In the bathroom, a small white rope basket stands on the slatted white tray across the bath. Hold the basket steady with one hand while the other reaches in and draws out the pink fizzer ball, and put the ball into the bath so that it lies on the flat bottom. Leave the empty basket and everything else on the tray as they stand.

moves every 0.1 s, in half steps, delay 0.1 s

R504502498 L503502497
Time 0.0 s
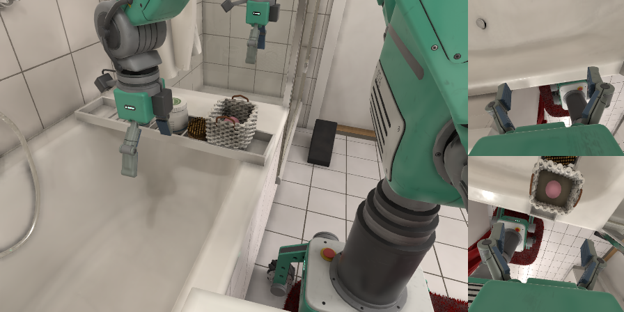C536 R518560450500600500526500597116e590474491 L466580363500600500526500596116e526471322

R501500497
R494500496501500497500
R485502496499500494500e438508475
R473502493500502489500e426504461
R459502487499502487500e412506450
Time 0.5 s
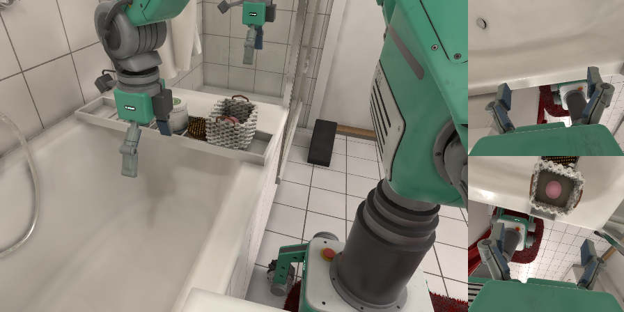C536 R515561450503600500526500597116e587474490 L466579363500600499526500596116e526471322

R446502478495500485500e398510438
R436504469493498485500e388518425
R427504460493496485500e383526414
R422504447491492489500e380536407
R418504434488490492500e380546403
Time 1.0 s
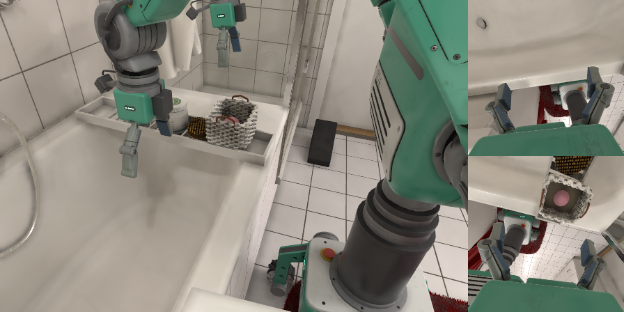C536 R499561443517598495525500597116e571472474 L466580363500600499526500596116e526471322

R416506419485488496500e385556400
R420508409485484500500e392566400
R430506402484480503500e401572406
R442506403485480505500e413574414
R453504409485482505500e423576427
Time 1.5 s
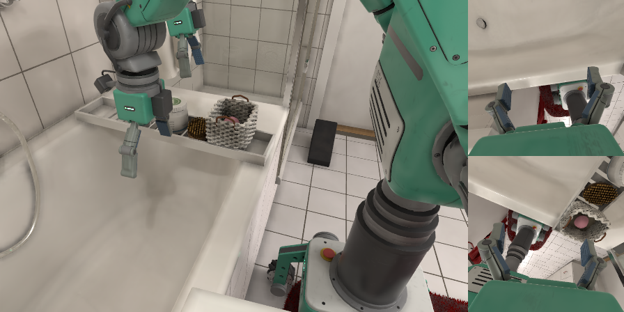C536 R478563422521597485511513599116e552478450 L465580363500600500526500596116e526471323

R467504421485484507500e434574440
R479502439489486505500e445568456
R492502462493492503500e454562475
R499500483
hold
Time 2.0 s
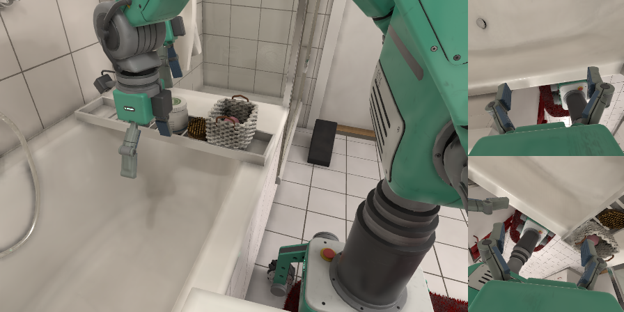C536 R470563406520596479499522598116e545484436 L465580362500600500526500596116e526471323

R503500503499500503500
L504500500
hold
B500495493
B501483478
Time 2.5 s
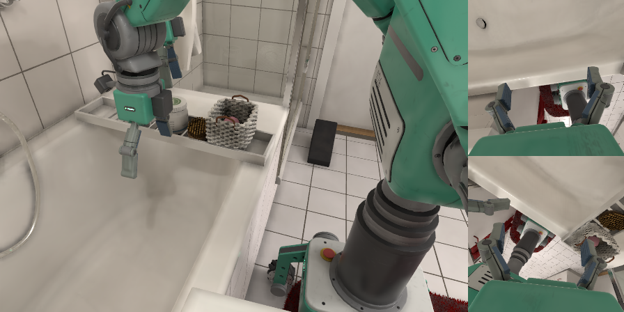C536 R470563406519596478499522597116e545484436 L466580362500600500526500596116e526471322

B502468460
B502456445
B502448435
B502445431
R507500501500500500500 B502447432
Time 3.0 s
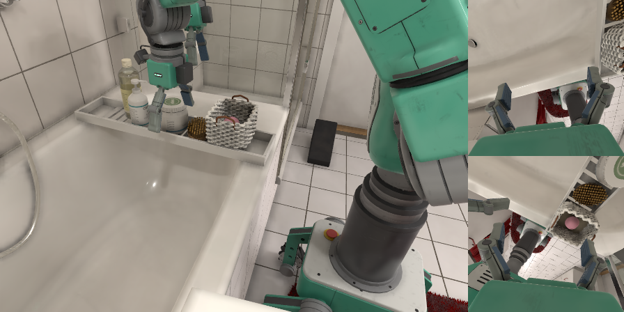C536 R484563447515596475516522596116e560483460 L472580404500600500542500591116e526471351

B502455440
B501466453
R498500486 B501479470
hold
hold
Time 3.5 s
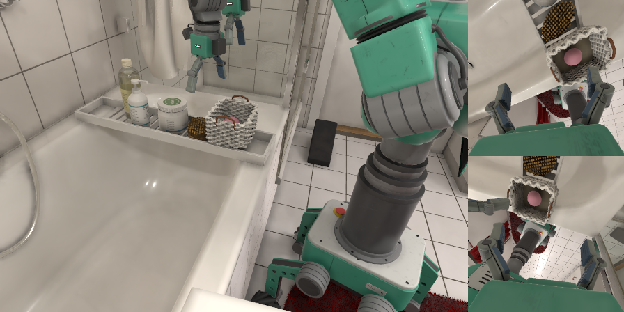C536 R505563485511596472532523592116e584484486 L486579445499600499557501582116e529471385

hold
hold
R506500504
hold
hold
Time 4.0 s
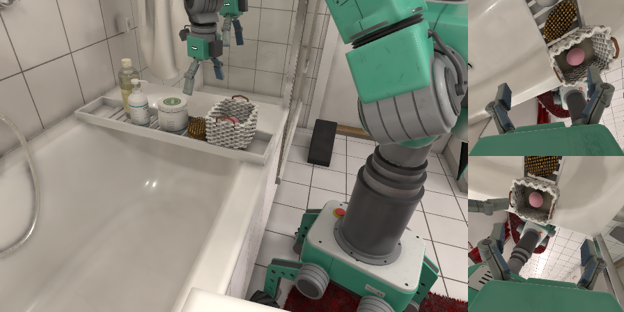C536 R503563482511596473532522592116e583484485 L485580442500600500557500582116e528471384

hold
hold
hold
R507500497502500505473 L512488501502502499484 B500500500
R511500495503500512460 L521472508502508499468
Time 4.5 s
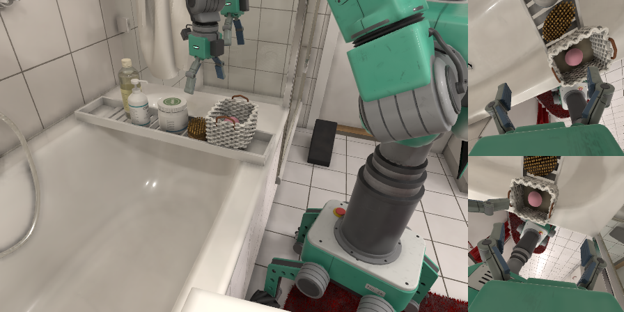C536 R504563483511596473532522592116e584484486 L485579443500600500557500582116e529471385

R517496494505502520460 L535448519504514500500
R519496494506502524460 L548434529506520499460
R517494494507502521460 L557430534508522499460
R513496494505500515460 L562440536508522499464
R506498495501500508460 L554458533506516499500
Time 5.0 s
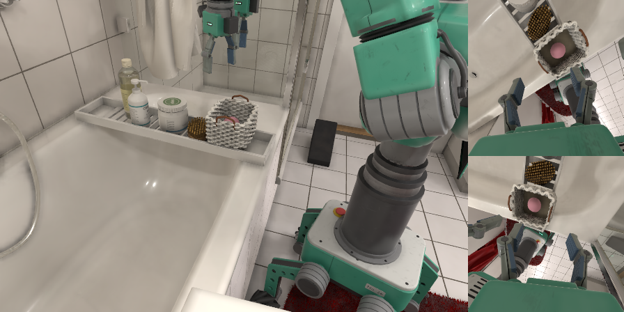C536 R507562482495597478529522593067e592476485 L496565449501600504568496573071e535466381

L540478526504510498500
L521492513502506499500
R504502498 L510498502
hold
hold
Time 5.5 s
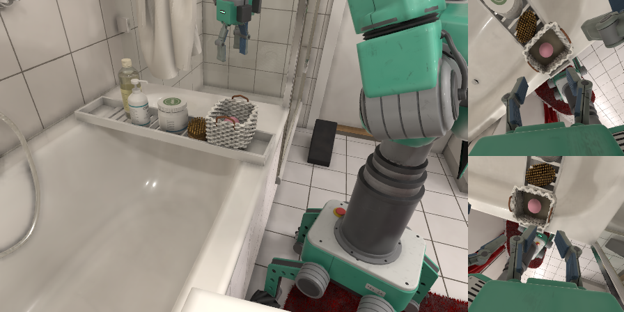C536 R508563482493597478529523593034e594474485 L502561454502600506573494568068e539464380

hold
R501500497
L503502497
hold
L503502497
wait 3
R503504497 L504504498
R503516497e464552514 L504516498e463542525
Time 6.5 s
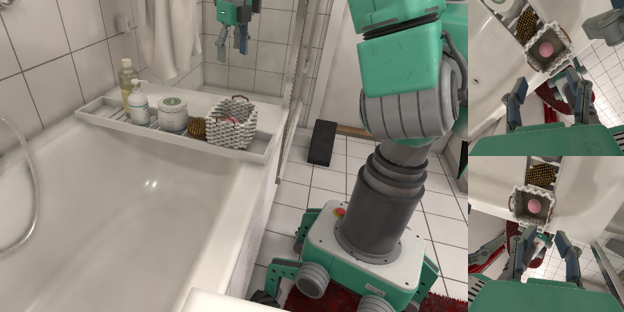C536 R508562482493597478529523593034e594474485 L502561454502600507573494568068e539464379

R503532497e465570516 L504532498e463560525
R504548498e463582516 L501548497e464572527
R502556499e462584517 L501556497e465574529
R502554499e462584517 L503556497e465572529
R503548497e463582516 L504548498e468570525
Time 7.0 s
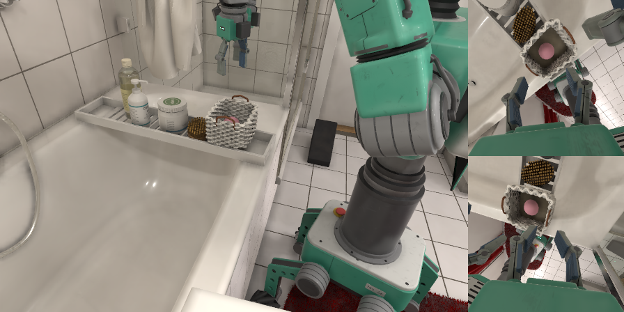C536 R508573482493597478529523593034e594482485 L503571453502600506573494568068e538472380

R503542497e467578515 L502542499e468570525
R503542497e467578515 L502540499e469570525
R502542499e467578515 L502542499e469570525
R502540499e467578515 L502540499e469568523
R504532498e469574514 L504534498e470566520
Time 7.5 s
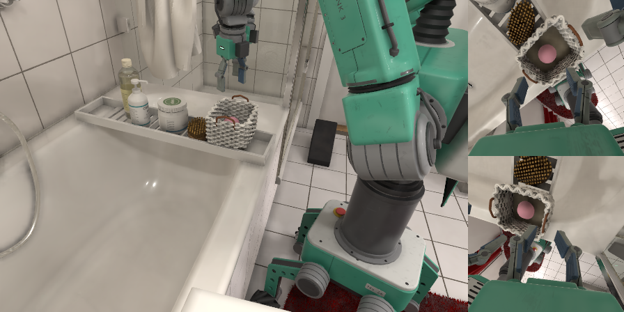C536 R508584482493597478529523593034e593494485 L503583454502600507573494568068e538483380

R503520497e471562513 L503520497e471552519
Re469546514 L503506497e470536522
Le469524525
hold
hold
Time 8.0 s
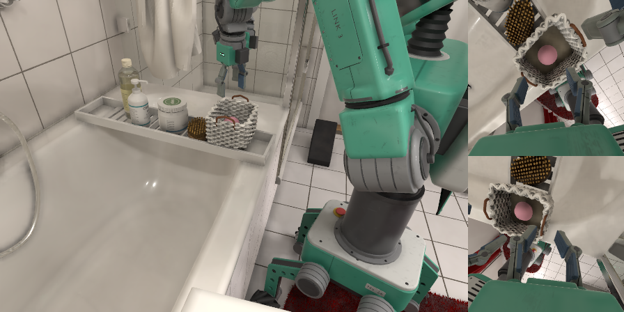C536 R508587482493597478529523593034e594499484 L503586454502600507573494568068e538489379

R501516488 L503510501
R502532479 L503518503
R502556475 L502532505
R501570478 L502542505
R502568486 L505546506
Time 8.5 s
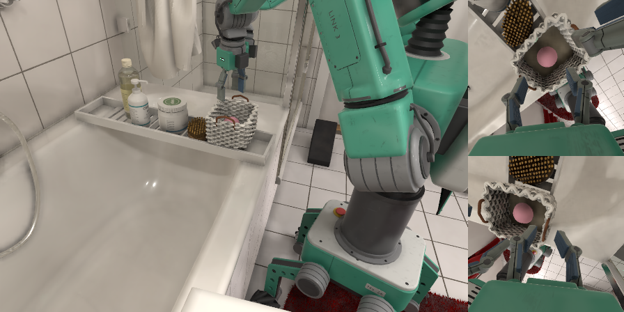C536 R507595479493597478529523593034e592501484 L503590455502600507573494568068e537490381

R502556495 L505546506502500499500
R504546498502500499500 L504536505
R504540498 L503526501
R501524497 L502512499
hold
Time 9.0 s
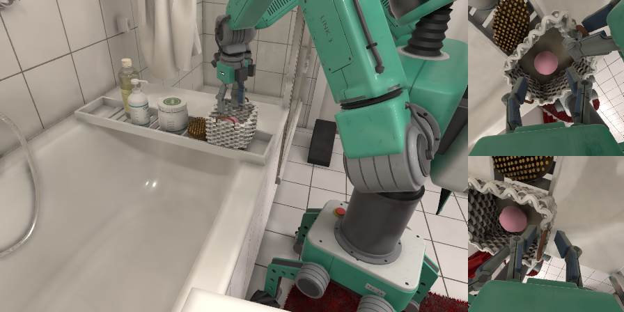C536 R507608478494598479529522593034e586506484 L503599456502600507573494568068e535494386

hold
R504500498500500500473
hold
hold
hold
hold
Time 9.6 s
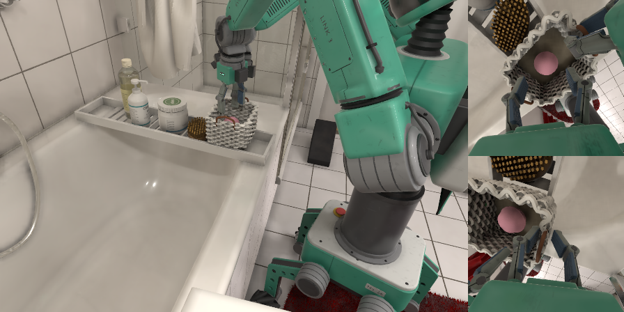C536 R507608478494598479529522593012e586507484 L503599456502600507573494568068e535494386

R501500497500500500497
hold
R501500497498500501497
R504500498498500501497
R504500498500500500497
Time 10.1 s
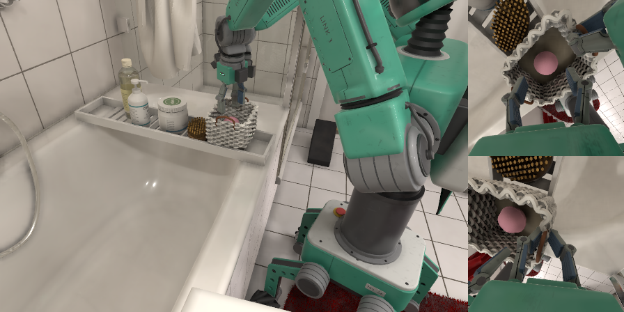C536 R507608478494598479529522593009e586507484 L503599456502600507573494568068e535494386

R503500497500500500497
R501500497500500500497
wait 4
R504500498
R505500496
hold
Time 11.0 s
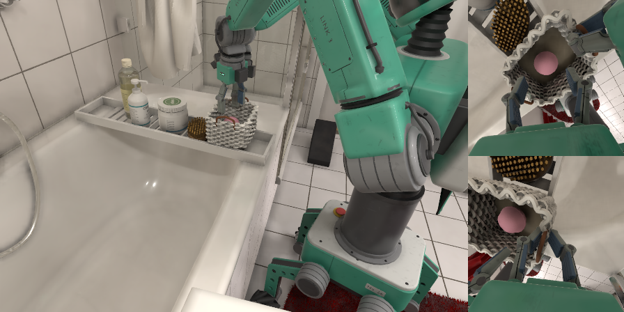C536 R507608478494598479529522593009e586507484 L503599456502600507573494568068e535494386

hold
hold
L504518498
L504536500
L505554502
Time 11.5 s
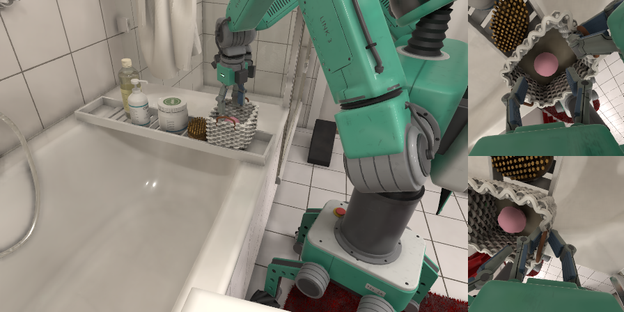C536 R508608477494598479529522593009e586507484 L503601456502600507573494568068e535494387

L503558503
L504556500
L503548501
L503540501
L503536503
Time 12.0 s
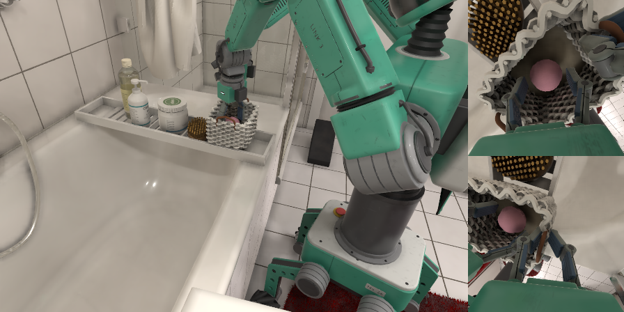C536 R507608477494598479529522593009e586507484 L504615457502600507573494568068e532500393

L504522500
hold
hold
L502500499500500500486
L502500499
hold
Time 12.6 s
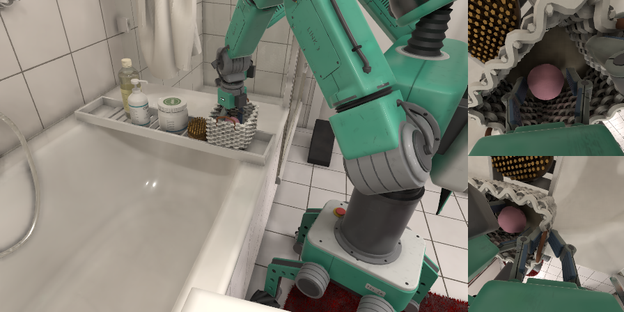C536 R507608477494598479529522593009e586507484 L504618457502600507573494568068e531502396

hold
hold
L504500498500500500495
hold
hold
L501498497
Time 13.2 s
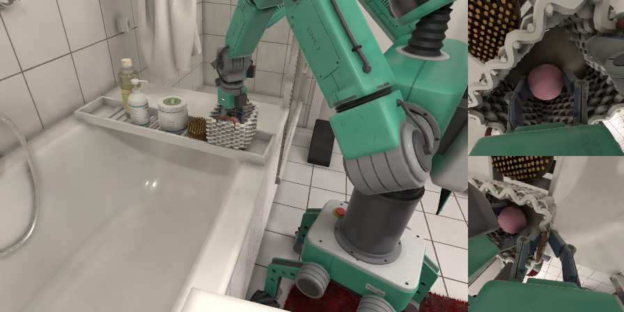C536 R507608477494598479529522593009e586507484 L504618457502600507573494568056e531502396

L501488497
L501474497
L503452497
L502434495
L499420492
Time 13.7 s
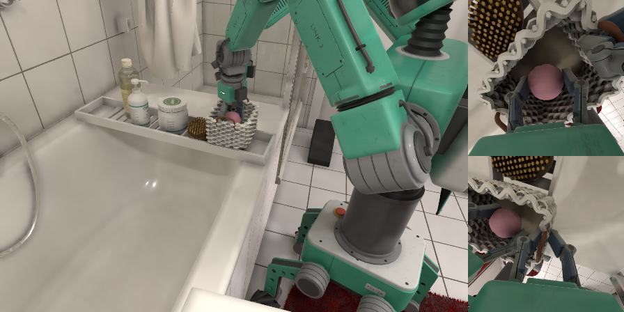C536 R507608477494598479529522593009e586507484 L504611457502600507573494568056e532500393

L499414492
L498418490
L497428488
L495446489
L496464491
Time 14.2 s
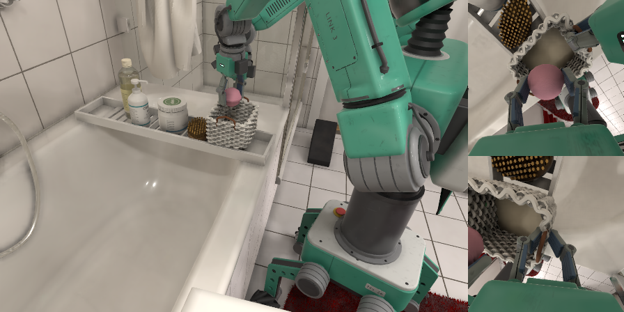C536 R507608477494598479529522593009e586507484 L502592455502600507573494568056e537491383

L499482494
hold
hold
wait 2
R504500498500500500525 L494496483
L487494460
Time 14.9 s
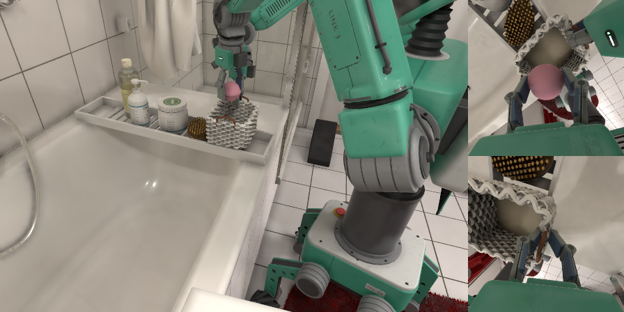C536 R507608477494598479529522593009e586507484 L502588454502600507573494568056e537490381

L472490432
L459490413
L446498404
R501500497 L440508404
R501490497 L433526409
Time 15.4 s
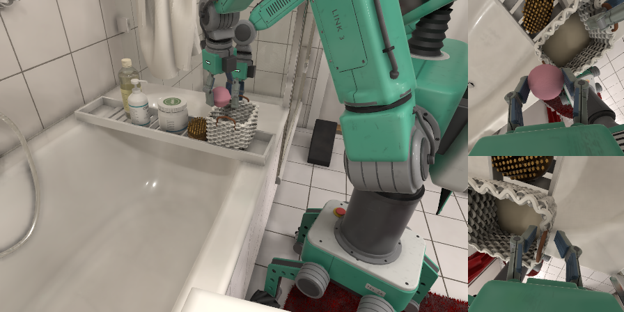C536 R508608477494598479529522593034e586507484 L493586438502600507573493568056e534487368

R502476499 L431540419
R502456499 L434560431
R504442500 L437574443499500503500
R506424504 L442586454
R509416509 L446594463502500504500
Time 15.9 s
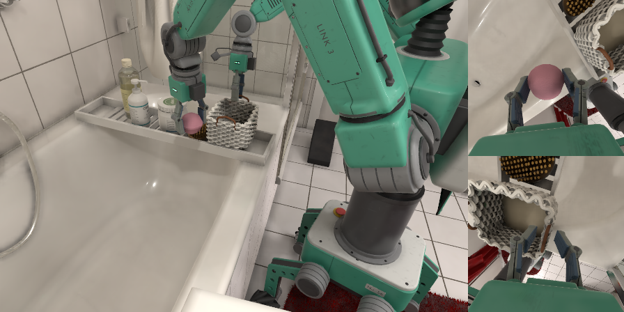C536 R507600477494598479529522593034e589503483 L475598419503600507573493568056e521491359

R512422517 L455600472e410580529
R515440524498500501500 L459604477500500504500e413586535
R516460526 L464606483500500504500
R514474522 L468608488
R510490513 L472610491502500504500
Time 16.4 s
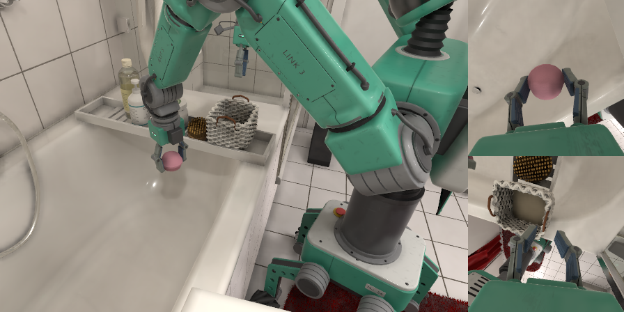C536 R510583482494597479529522593034e597497484 L463624411501600507574494567056e505505363

R506498504 L474610492
L478612495502500504500
L480612496500500504500
L483612497500500504500
L486612498502500504500
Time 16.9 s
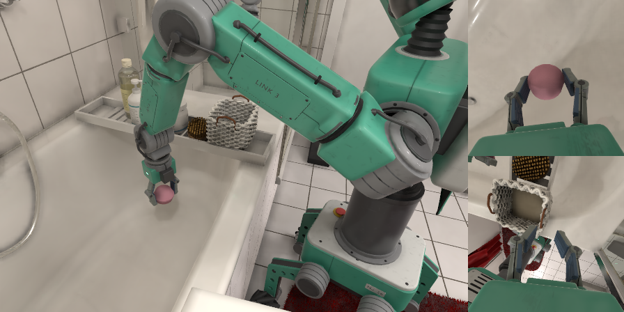C536 R511581483494597479529522593034e598496485 L456653409499600508574495567056e492525370

L487614499502500504500
L487614499502500504500
L489612500502500504500
L491612500502500504500
L492612501
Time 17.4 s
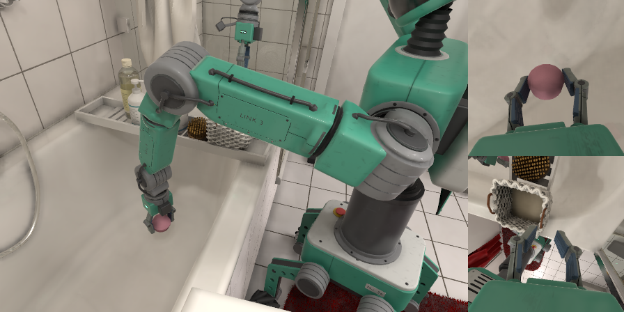C536 R511582483494597479529522593034e598496485 L451682409498600508574496567056e484550376

L495614502
L495612504
L497610503
L499598503
L501584502
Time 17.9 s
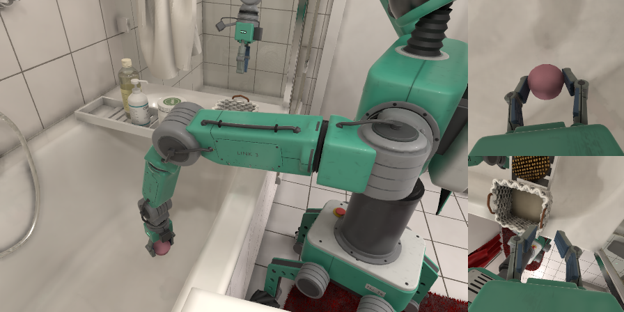C536 R511582483494597479529522593034e598496485 L449711409497600508574497567056e484580377

L501562502
L503544501
L504520500
L504504500
hold
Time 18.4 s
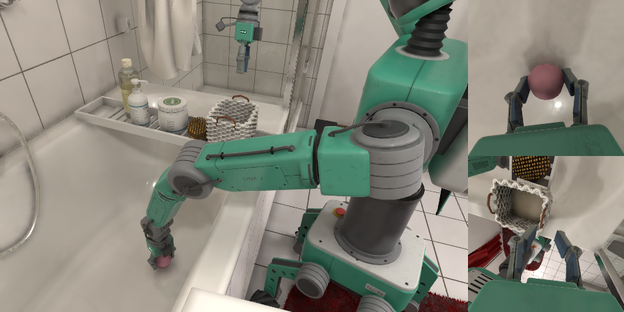C536 R511582483494597479529522593034e598496485 L449727409497600509574496567056e488599376

hold
L506498499
L506500499
L506504499
L504506500
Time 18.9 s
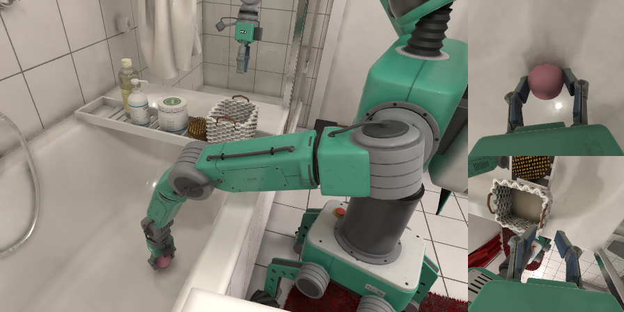C536 R511582483494597478529522593034e598496485 L448728409497600509574496567056e489600376

L504508500
L504506500
L505506498
R504502500 L505494498
L507494497
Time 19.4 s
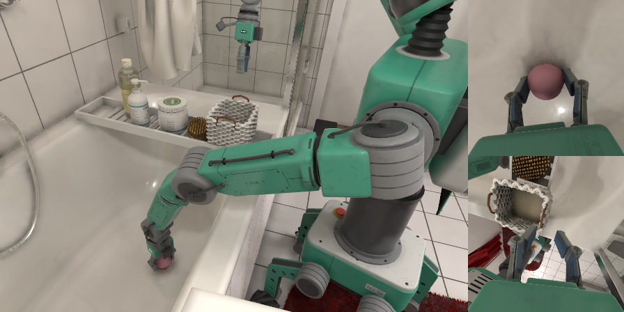C536 R511581483494597479529522593034e598496485 L448730410497600509574496567057e490603376

hold
hold
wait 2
L504494500501500502525
hold
hold
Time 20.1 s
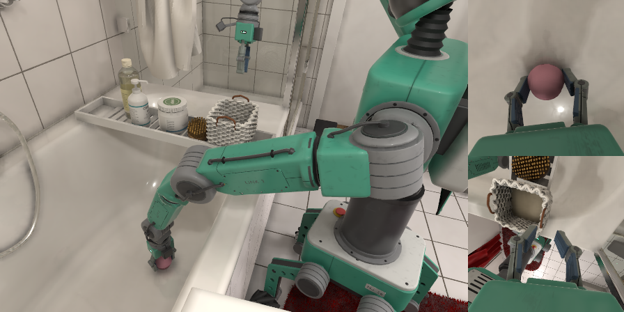C536 R511582483494597479529522593034e598496485 L448729410496599509574496567056e490602376

hold
hold
hold
L505492498
L507478497
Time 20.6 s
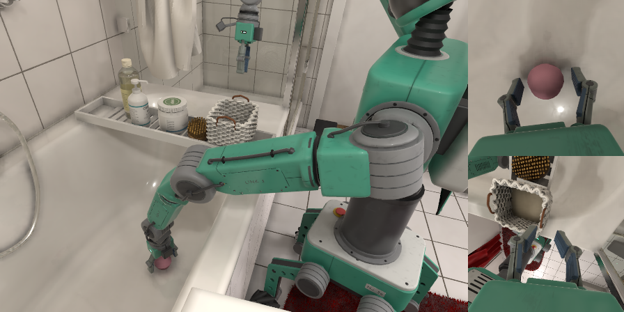C536 R511582483494597479529522593034e598496485 L448729410496599509574496567082e490602376

L506454495
L505428496
L502410495
L503398497
L504392498
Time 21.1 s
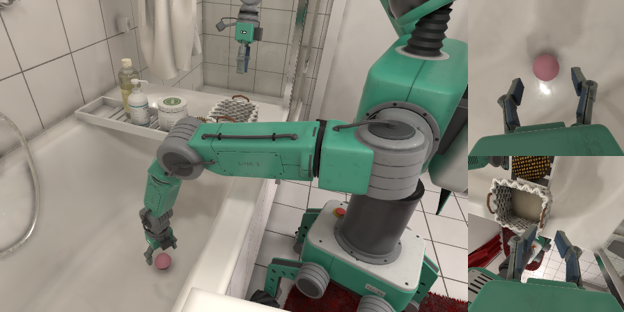C536 R511582483494597478529522593034e598496485 L449714408496599510574497568082e484586376

L502390499
L502394499
L500398500
L501410502
L501432502
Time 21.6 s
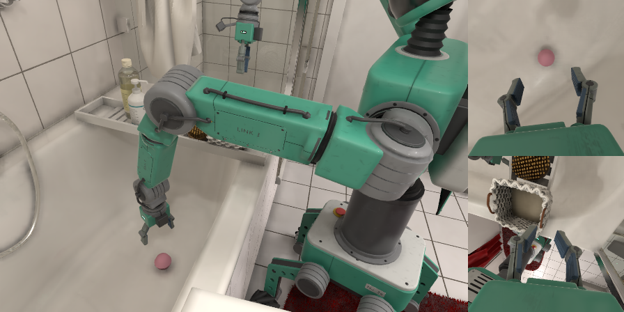C536 R511582483494597478529522593034e598496485 L448687408495599510574497567082e483558375

L503460501
L503482501
hold
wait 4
L503498501
L503498503
